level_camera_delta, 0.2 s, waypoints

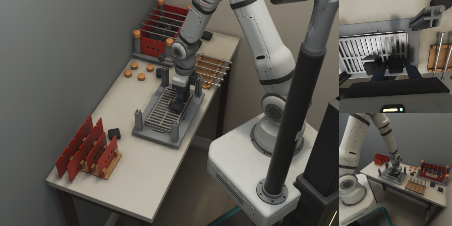R 53 1209 1206, 0 100 0, 38 0 93, 54. Base. Camera 1271, 0 73 68, 100 0 0

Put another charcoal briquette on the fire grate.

R501477502 B499500500
